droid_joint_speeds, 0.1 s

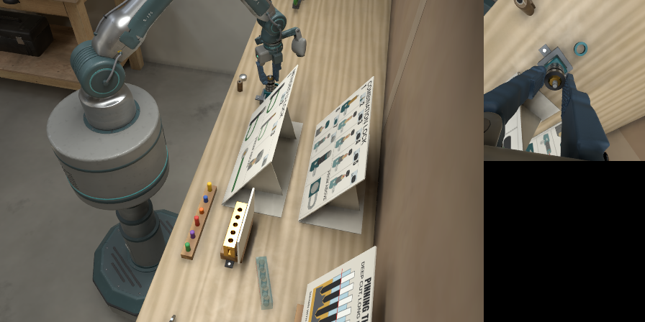R joints 9 47 97 0 31 97, 625 -93 110, 9 -2 -100, 96 -26 9, 32. Torso joints 304. Base. Camera -266 -1049 1200, 39 51 -77, 78 -62 -1

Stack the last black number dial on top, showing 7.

[0.00, 0.06, 0.00, 0.00, -0.06, 0.00, 0.77, 0.000, 0.000, 0.000, 0.00]
